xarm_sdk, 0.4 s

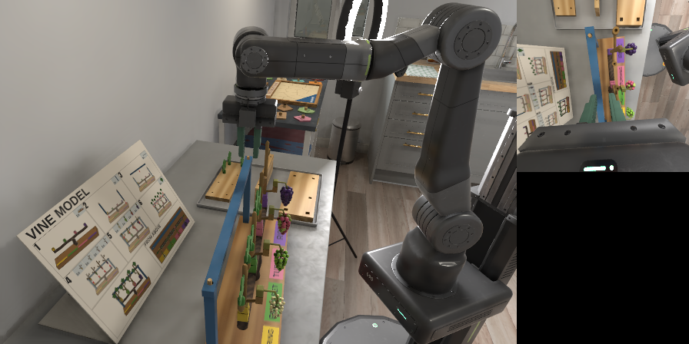R 492 -214 335, 0 0 -100, -87 49 0, 22. Base. Camera 742 434 692, -34 -79 -51, -93 37 4
arm.set_servo_cartesian([492.4, -213.9, 334.7, -179.9, 0.2, -119.1])
arm.set_gripper_position(167)
base.move(0.0, 0.0, 0.0)

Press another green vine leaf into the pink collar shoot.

arm.set_servo_cartesian([474.4, -339.6, 317.2, -180.0, 0.2, -120.1])
base.move(-0.2, 0.0, 0.0)
